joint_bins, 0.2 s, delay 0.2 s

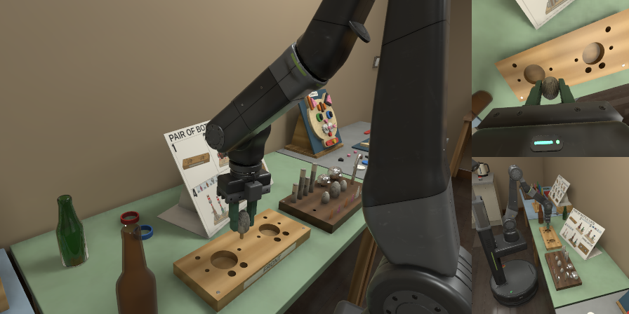R joints 7 22 110 0 48 20, 400 -108 112, 0 -1 -100, -44 -90 1, 33. Torso joints 377. Base. Camera 124 390 483, 48 -80 -35, -85 -53 5

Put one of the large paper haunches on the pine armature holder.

110 132 126 128 126 146 64 128 128 128 128
